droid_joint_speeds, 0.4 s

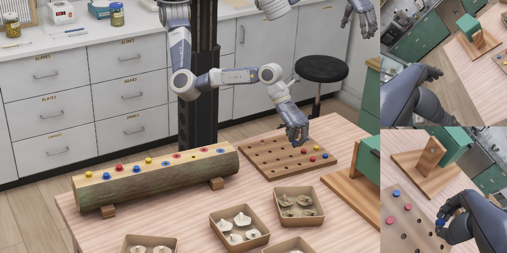R joints 14 57 -57 70 29 -71 28, 635 -48 978, 0 0 -100, 97 22 0, 12, tips 15 32 124, 23 58 125, 6 59 125, -10 40 59, -21 40 53. L joints -29 104 62 104 -74 -104 -71, 458 320 1236, 0 0 -100, -100 0 0, 96, tips 15 12 123, 21 -106 124, 4 -106 125, -13 -107 122, -28 -104 102. Torso joints 654. Base. Camera 1801 -1053 1915, -76 40 -51, 47 88 -1

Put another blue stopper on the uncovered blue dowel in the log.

[0.51, -0.03, 0.08, 0.50, 0.03, -0.40, -0.01, 1.00, 0.000, 0.000, 0.000, 0.000, -0.004, -0.001, 0.000, 0.000, 0.000, 0.001, 0.006, -0.003, -0.001, 0.003, -0.002, 0.00, 0.00, 0.00, 0.00, 0.00, 0.00, 0.00, 0.00, 0.000, 0.000, 0.000, 0.000, 0.000, 0.000, 0.000, 0.000, 0.000, 0.000, 0.000, 0.000, 0.000, 0.000, 0.000, -0.001, 0.000, 0.000, 0.000]
